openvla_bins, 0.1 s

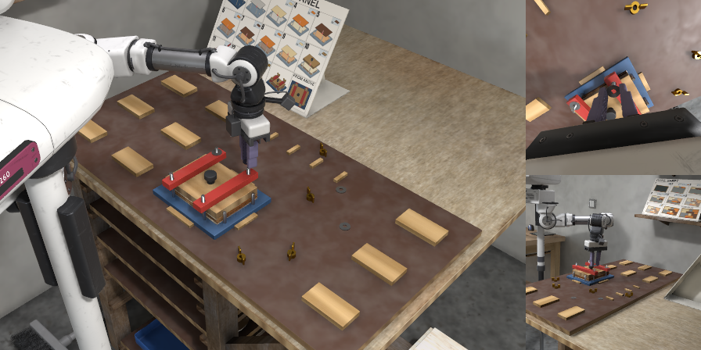R -30 -37 1374, -1 78 63, 44 57 -70, 22. Base. Camera 1837, 0 -77 -63

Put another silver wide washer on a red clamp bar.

128 130 130 128 128 128 43 128 128 128
